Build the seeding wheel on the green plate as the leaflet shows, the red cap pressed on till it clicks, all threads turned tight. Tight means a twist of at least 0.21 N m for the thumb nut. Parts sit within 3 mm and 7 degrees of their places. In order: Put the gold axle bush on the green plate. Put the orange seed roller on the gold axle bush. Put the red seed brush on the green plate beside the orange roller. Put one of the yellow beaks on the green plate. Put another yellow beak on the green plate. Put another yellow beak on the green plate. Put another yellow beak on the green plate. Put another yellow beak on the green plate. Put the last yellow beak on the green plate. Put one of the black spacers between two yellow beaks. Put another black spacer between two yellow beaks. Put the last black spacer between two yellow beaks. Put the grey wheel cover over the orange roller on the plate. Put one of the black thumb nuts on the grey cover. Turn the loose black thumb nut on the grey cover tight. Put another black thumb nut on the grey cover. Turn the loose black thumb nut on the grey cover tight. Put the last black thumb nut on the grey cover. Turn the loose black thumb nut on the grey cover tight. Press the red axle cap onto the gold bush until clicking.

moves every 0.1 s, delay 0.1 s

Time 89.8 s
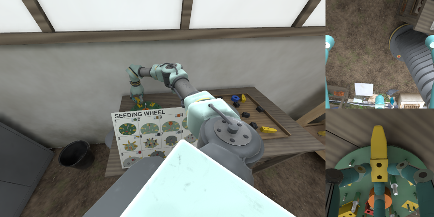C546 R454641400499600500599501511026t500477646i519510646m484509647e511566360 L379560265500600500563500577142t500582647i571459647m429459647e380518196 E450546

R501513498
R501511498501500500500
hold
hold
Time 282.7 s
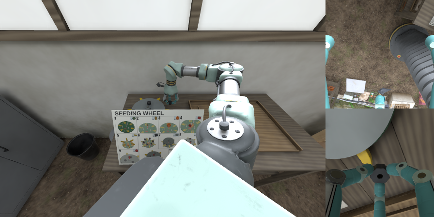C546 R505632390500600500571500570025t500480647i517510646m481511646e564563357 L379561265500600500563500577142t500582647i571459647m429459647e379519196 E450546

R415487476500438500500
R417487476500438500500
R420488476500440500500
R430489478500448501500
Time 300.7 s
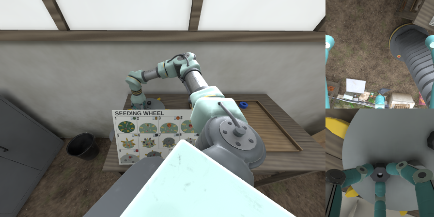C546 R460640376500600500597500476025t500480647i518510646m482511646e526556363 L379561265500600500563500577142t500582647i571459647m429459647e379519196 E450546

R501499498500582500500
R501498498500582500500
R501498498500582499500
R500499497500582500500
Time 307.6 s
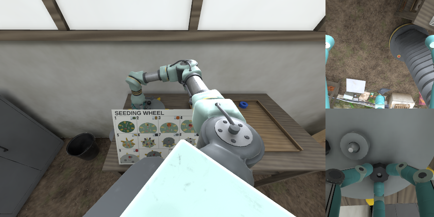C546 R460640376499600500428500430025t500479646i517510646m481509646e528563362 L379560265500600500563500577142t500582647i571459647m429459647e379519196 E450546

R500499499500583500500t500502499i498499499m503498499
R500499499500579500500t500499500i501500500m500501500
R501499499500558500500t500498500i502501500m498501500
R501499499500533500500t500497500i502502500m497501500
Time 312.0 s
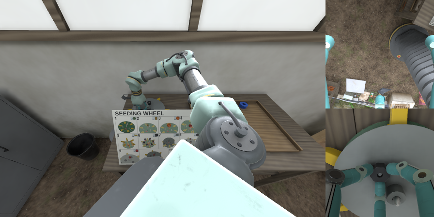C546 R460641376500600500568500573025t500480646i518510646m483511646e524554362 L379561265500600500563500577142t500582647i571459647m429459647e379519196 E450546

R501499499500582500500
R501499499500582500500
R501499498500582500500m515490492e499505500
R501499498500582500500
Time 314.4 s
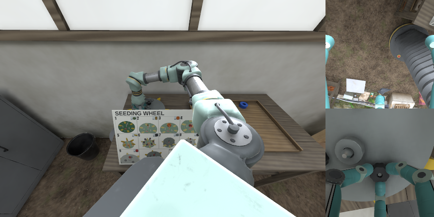C546 R460641376499600500426500433024t500480646i518509646m483511646e528563362 L379561265500600500563500577142t500582647i571459647m429459647e379519196 E450546

R501499498500521500500
R501499498500521500500
R501499498500521500500i481497491m512486492
R501499498500522500500
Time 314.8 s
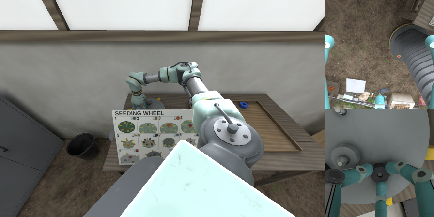C546 R460641376499600500413500451025t500480646i519507646m484513646e528564362 L379561265500600500563500577142t500582647i571459647m429459647e379519196 E450546

R500499498500521500500i481499492m511483492
R500499499500515500500
R500499499500509500500i481502493m510480492
Ri480504493m509478492
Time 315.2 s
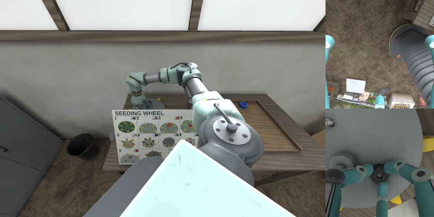C546 R460641376500600501406500466024t500480646i519505645m484515646e528565362 L379561265500600500563500577142t500582647i571459647m429459647e379519196 E450546

hold
hold
Ri480505493m509478491
R500499499500502500500
R500499499500507500500
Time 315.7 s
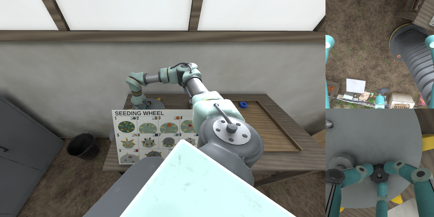C546 R460641376499600501406500467024t500480646i518505645m484514646e528565362 L379561265500600500563500577142t500582647i571459647m429459647e379519196 E450546

R500499499500514500500
R500499500500518500500e495500500
R500499500500521500500
R501499500500522500500
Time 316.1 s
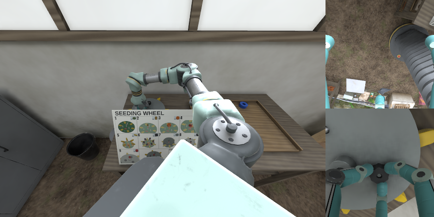C546 R460641376499600501402500480024t500480646i517509646m483512646e528565362 L379561265500600500563500577142t500582647i571459647m429459647e379519196 E450546

R501499499500522500500
R501499498500522500500
R501499498500520500500
R500499498500515500500
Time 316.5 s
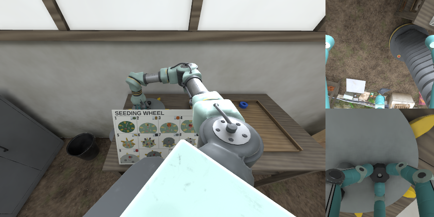C546 R460641376500600501400500505025t500480646i517509646m482511646e528565362 L379560265500600500563500577142t500582647i571459647m429459647e379519196 E450546

R500499499
R500499500500505500500
R501499500
hold
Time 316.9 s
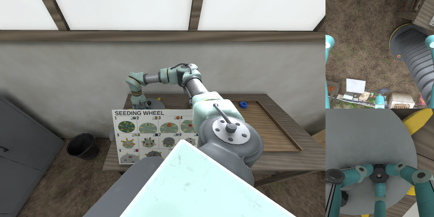C546 R460641376500600500401500512025t500480646i517509646m481512647e528566362 L379560265500600500563500577142t500582647i571459647m429459647e379519196 E450546

hold
Rt500510496i488497495m512489494
R501498500t500503499i495500499m503495499
Rt500499500i500501500m499500500
Rt500498500i501502500m497500500
Rt500497500i502502500m496500500
hold
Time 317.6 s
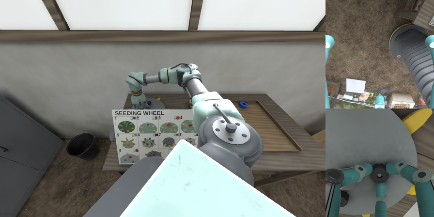C546 R460641376500600500401500513029t500478646i520510646m480513647e528566362 L379561265500600500563500577142t500582647i571459647m429459647e379519196 E450546

Rm499500500
Ri499501499
R500498498500496500500i499501499
R500498498500478500500
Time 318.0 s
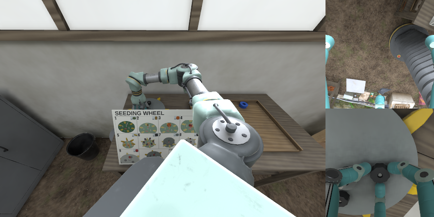C546 R460641376500600500401500512032t500476646i520511646m478513647e528566362 L379560265500600500563500577142t500582647i571459647m429459647e379519196 E450546

R500497498500457500500
R500496499500440500500
R500495499500432500500i502501501
R501496499500429500500t500499500
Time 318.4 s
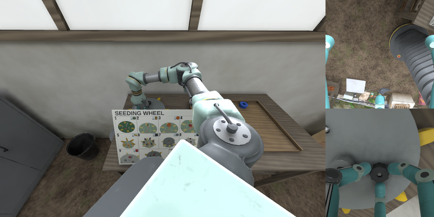C546 R460640376500600500405500469032t500476646i520511646m478513647e528564362 L379560265500600500563500577142t500582647i571459647m429459647e379519196 E450546

R501496499500428500500
R501498498500427500500
R500500498500427500500
R500501498500427500500m500499500e493491500
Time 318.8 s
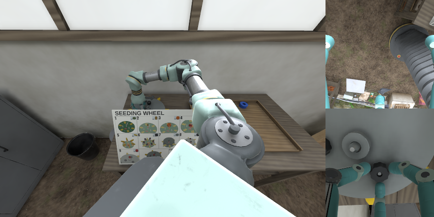C546 R460640376500600500464500407034t500475646i521512647m478513647e527561362 L379560265500600500563500577142t500582647i571459647m429459647e379519196 E450546

R500501499500431500500t500504500i496498500m504497500
R500500499500450500500t500505500m505497500
R501499499500471500500i496497500m505497500
Rt500499500i495497500m505497500
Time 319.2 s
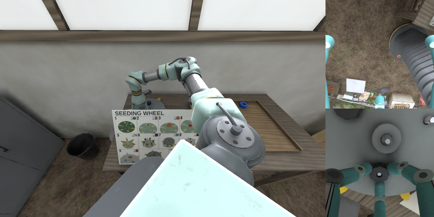C546 R460641376500600499524500403027t500478647i519511647m481511647e526559363 L379561265500600500563500577142t500582647i571459647m429459647e379519196 E450546

Rt500504499i496497498m505497498
Rt500510496i490493494m512494494
Rt500515493i484490490m518491489
Rt500515493i483489490m519491489
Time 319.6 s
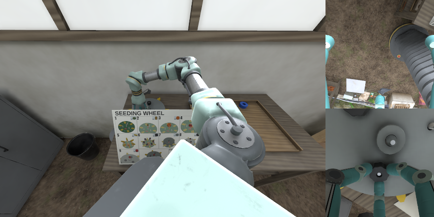C546 R460641376500600499528500404025t500479646i517510646m482509647e526559363 L379561265500600500563500577142t500582647i571459647m429459647e379519196 E450546

R501498499500501500500i484489491
R501498499500506500500
R501498499500512500500
R501499499501516500500
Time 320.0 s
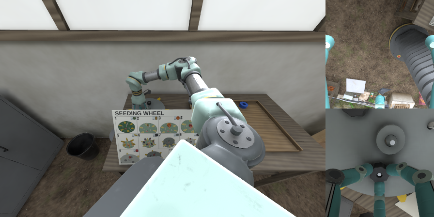C546 R460641376500600499523499403024t500479646i517510646m483510647e526559363 L379561265500600500563500577142t500582647i571459647m429459647e379519196 E450546

R501499499501518500500
R501499499500519500500
R501499499500519500500i482492491m516488491
R501499499500520500500
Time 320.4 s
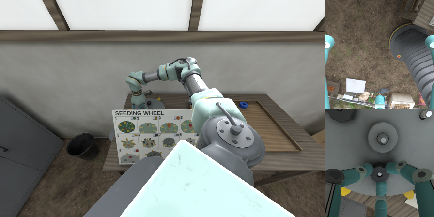C546 R460641376500600500503500400024t500479646i519507646m485512646e527560363 L379561265500600500563500577142t500582647i571459647m429459647e380519196 E450546

R502499499500519500500i480494491m513486491
R502499499500514500500
Ri479497490m511484491
hold
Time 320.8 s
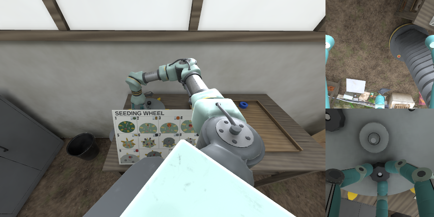C546 R460641376500600500488500401024t500479646i520506646m486514646e527560362 L379561265500600500563500577142t500582647i571459647m429459647e379519196 E450546

Ri478498490m510482491
hold
Ri479499492m512480490
R500499498500502500500
R500499499500506500500i480501492m512479490
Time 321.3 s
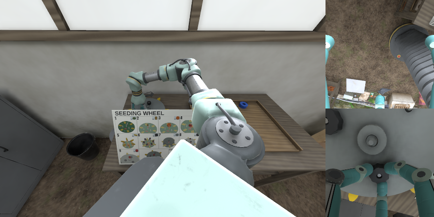C546 R460641376500600500487500401024t500479646i518506645m485514646e527561363 L379561265500600500563500577142t500582647i571459647m429459647e379519196 E450546

R500499499500511500500
R500499499500515500500i479502492m511478490
R500499499500517500500
R500499499500517500500
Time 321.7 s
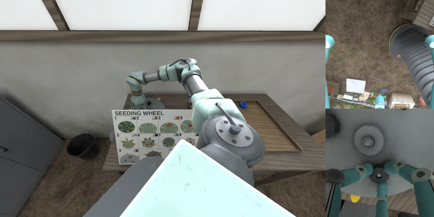C546 R460641376500600500476500403024t500479646i518505645m485514646e527561363 L379561265500600500563500577142t500582647i571459647m429459647e379519196 E450546

R500498499500517500500t501514494i479505492m510476490
R499498499501513500500
hold
R500499500
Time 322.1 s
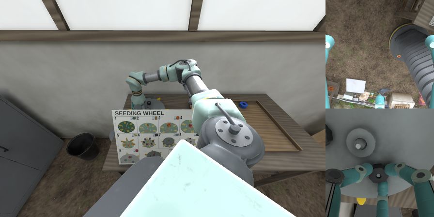C546 R460641376500600500463499407024t500479646i515510645m486515646e527562363 L379561265500600500563500577142t500582647i571459647m429459647e379519196 E450546

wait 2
Rt501511495i486500494m509484492
Rt500504498i495500498m503494498
Rt500499500i501500500m499500500
Rt500498500i501501500m497500500
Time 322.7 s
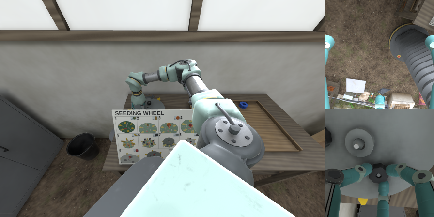C546 R460641376500600500460500408026t500478646i517511646m487516646e527562363 L379561265500600500563500577142t500582647i571459647m429459647e379519196 E450546

Rt500497500i502501500m496500500
Rt500497500
Rt500499500i501501500m497500500
hold
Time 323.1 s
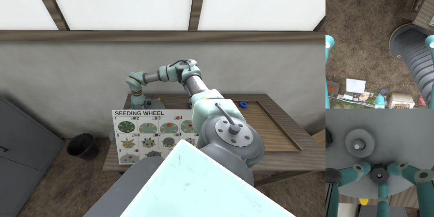C546 R460641376500600500459500409032t500475647i519512646m483517646e527562362 L379561265500600500563500577142t500582647i571459647m429459647e379519196 E450546

Rm499500500
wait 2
R500485498i501501500m498499500
R500472499i502501500m497498500
R500463499m497497500
R501463499i502500500
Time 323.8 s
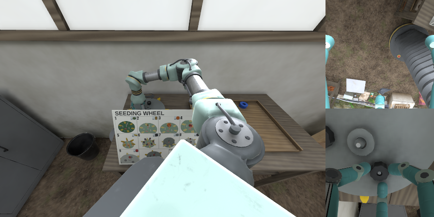C546 R460637376500600500459500409033t500475647i520513646m480515646e528559363 L379561265500600500563500577142t500582647i571459647m429459647e379519196 E450546

R501473498m498498500
hold
hold
hold
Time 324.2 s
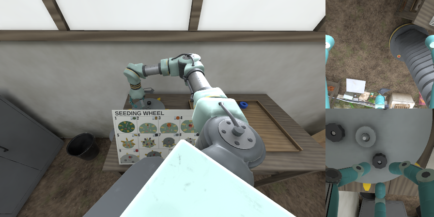C546 R460629376500600500460500409034t500475647i521513646m478513646e529555363 L379561265500600500563500577142t500582647i571459647m429459647e379519196 E450546

hold
B499499500
B493495500
B483486500
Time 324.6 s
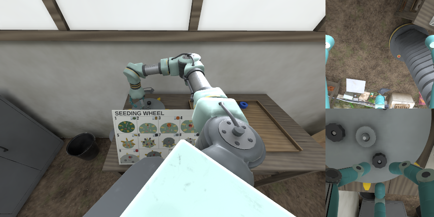C546 R461629376500600500460500409034t500475647i521513646m478513646e530555363 L380561265500600500563500577142t500582647i571459647m429459647e381519196 E450546

B471477500
B461469500
B455465500
B455464500
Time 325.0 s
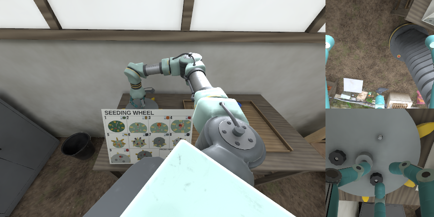C546 R462629376500600501459500409034t500475647i521513646m478513646e531555363 L381560264500600500563500577142t500582647i571459647m429459647e380519196 E450546

B459468500
B467474500
B479483500
B492493500
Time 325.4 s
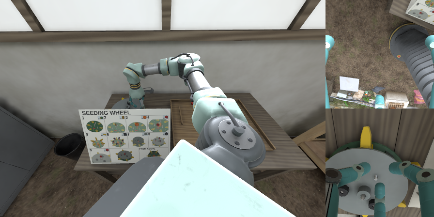C546 R458629376499600500460500409034t500475647i521513646m478513646e525555363 L378560265499600500563501577142t500582647i571459647m429459647e376519196 E450546

hold
hold
hold
hold
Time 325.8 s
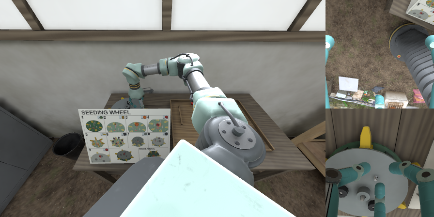C546 R461629376500600500460500409034t500475647i521513646m478513646e530555363 L379562265501600500563500577142t500582647i571459647m429459647e381519196 E450546

hold
hold
hold
hold
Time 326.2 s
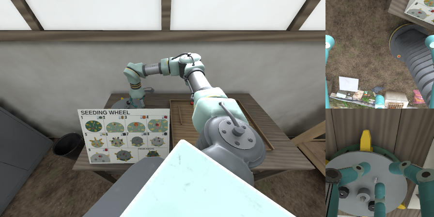C546 R460629376499600500459500409034t500475647i521513646m478513646e528555363 L379560265500600500563500577142t500582647i571459647m429459647e379519196 E450546

hold
hold
hold
hold
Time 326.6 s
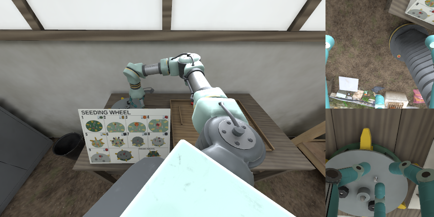C546 R461629376500600500460500409034t500475647i521513646m478513646e529555363 L379561265500600500563500577142t500582647i571459647m429459647e380519196 E450546

hold
R517500503500495500500t500497500i502501500m498501500
R535502508500489500500
R557503513500482500500t500498500
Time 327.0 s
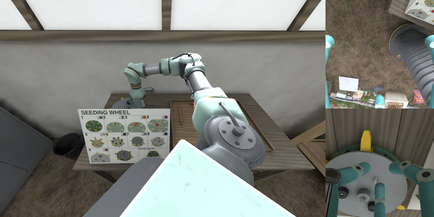C546 R464629377500600500463500407037t500473647i523513646m477514646e533555363 L379561265500600500563500577142t500582647i571459647m429459647e380519196 E450546

R571504517500477500500
R580504519500475500500
R583505519500474500500
R583505519500473500500
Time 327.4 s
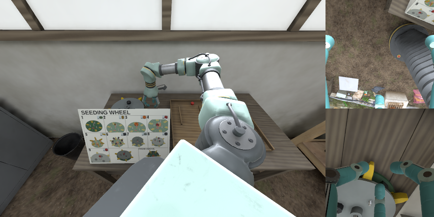C546 R487631384499600500488500401039t500472647i523514646m476514646e553555360 L379561265500600500563500577142t500582647i571459647m429459647e379519196 E450546

R583505519500473500500
R582505519500473500500
R583505519500473499500
R584505519500473499500
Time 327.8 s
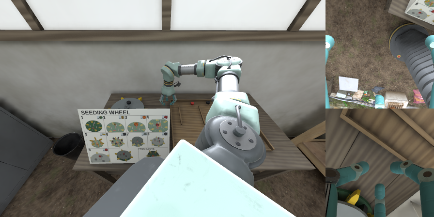C546 R513633391499600500518500402039t500472647i523514646m476514646e572556354 L379561265500600500563500577142t500582647i571459647m429459647e379519196 E450546

R584505519500473499500
R584505519500472500500
R583505520501472500500
R583504520501472500500
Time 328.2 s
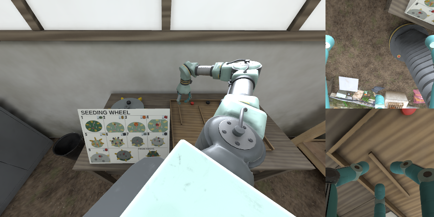C546 R539635398499600500546500411039t500472647i523514646m476514646e584557346 L379561265500600500563500577142t500582647i571459647m429459647e379519196 E450546

R583504520501473499500
R583505520500473499500
R583505519500473499500
R581505519501473500500
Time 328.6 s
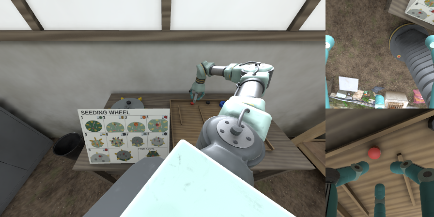C546 R566638405500600499570500428039t500472647i523514646m476514646e589557342 L379561265500600500563500577142t500582647i571459647m429459647e379519196 E450546

R577505517501475500500
R564506514501479500500
R549507511501483499500
R530505507
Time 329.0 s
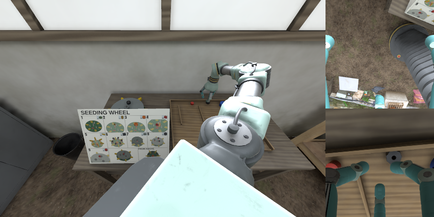C546 R587640410499600499585500447039t500472647i523514646m476514646e587557344 L379561265500600500563500577142t500582647i571459647m429459647e378519196 E450546

hold
hold
hold
R501498498
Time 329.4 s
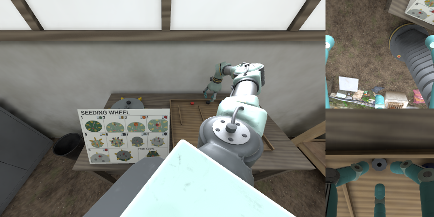C546 R591641412500600500587500451039t500472647i523514646m476514646e585558345 L379561265500600500563500577142t500582647i571459647m429459647e379519196 E450546

hold
R499499497
R489502492
R480506487
R479512487
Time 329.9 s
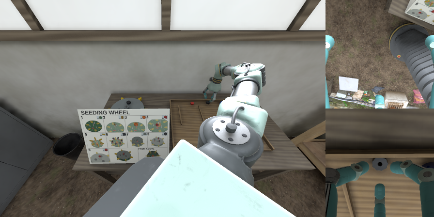C546 R589642410500600500587500451039t500472647i523514646m476514646e587558344 L379561265500600500563500577142t500582647i571459647m429459647e379519196 E450546

R484516490
R492515494
R496512497
R499506498
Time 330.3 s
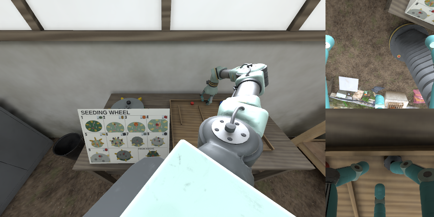C546 R585647408500600500587500451039t500472647i523514646m476514646e587558344 L379561265500600500563500577142t500582647i571459647m429459647e379519196 E450546

hold
R497500493i501500501
R494500489
R492500486
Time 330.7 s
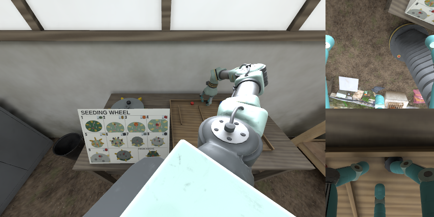C546 R584648407501600501587500451039t500472647i524513646m476514646e588558343 L379561265500600500563500577142t500582647i571459647m429459647e379519196 E450546

R491499485
R493495488i500501501
R497491492
R503485498i499501501
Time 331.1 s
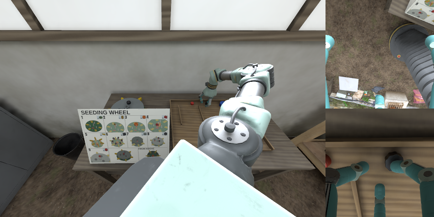C546 R582647404501600500587500451039t500472647i525514647m476514646e591557341 L379561265500600500563500577142t500582647i571459647m429459647e379519196 E450546

R509481504i499500500
R515483508
R518487510
R515492507
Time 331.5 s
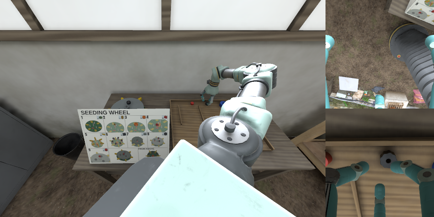C546 R585643406500600500587500451039t500472647i524514647m476514646e591556340 L379561265500600500563500577142t500582647i571459647m429459647e379519196 E450546

R509495504500499500500
hold
R501498499
hold
